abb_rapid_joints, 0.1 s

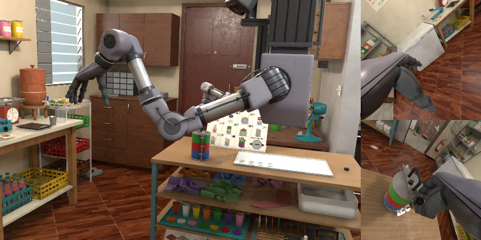R joints 51 43 47 64 -107 -88, 522 -559 969, 0 0 -100, 34 94 -1, 18, tips 14 29 124, 22 62 125, 5 63 125, -11 40 64, -27 38 57. L joints 57 26 95 27 -115 3, 592 425 1214, 0 0 -100, -100 0 0, 96, tips 15 12 123, 26 -105 124, 5 -106 125, -16 -106 122, -40 -102 103. Torso joints 789. Base. Camera -90 1324 1357, 36 -91 -18, -93 -38 4
T_ROB_R: MoveAbsJ [50.5,42.6,46.8,64.3,-106.6,-88.4], vmax, fine, tool0;
T_ROB_R: g_MoveTo 18.4;
T_ROB_R: Set_thumb [14.2,29.3,123.7];
T_ROB_R: Set_index [21.8,62.4,125.0];
T_ROB_R: Set_middle [5.0,63.0,124.8];
T_ROB_R: Set_ring [-11.4,40.2,63.8];
T_ROB_R: Set_little [-27.1,37.8,57.4];
T_ROB_L: MoveAbsJ [57.0,26.4,95.2,27.4,-114.6,2.6], vmax, fine, tool0;
T_ROB_L: g_MoveTo 96.0;
T_ROB_L: Set_thumb [15.0,12.0,123.1];
T_ROB_L: Set_index [25.9,-105.4,124.4];
T_ROB_L: Set_middle [5.0,-106.2,125.3];
T_ROB_L: Set_ring [-16.1,-106.3,121.7];
T_ROB_L: Set_little [-39.7,-102.0,103.2];
Set_torso [788.6];
Set_base [0.0,0.0,0.0];

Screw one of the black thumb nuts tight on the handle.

T_ROB_R: MoveAbsJ [38.0,47.6,63.2,73.7,-96.2,-67.9], vmax, fine, tool0;
T_ROB_R: g_MoveTo 2.7;
T_ROB_R: Set_thumb [17.6,54.0,114.1];
T_ROB_R: Set_index [20.9,50.9,120.4];
T_ROB_R: Set_middle [5.0,52.4,119.3];
T_ROB_R: Set_ring [-11.4,40.2,60.9];
T_ROB_R: Set_little [-27.1,37.7,56.4];
T_ROB_L: MoveAbsJ [56.9,26.4,95.2,27.4,-114.6,2.5], vmax, fine, tool0;
Set_base [0.1,0.1,0.0];
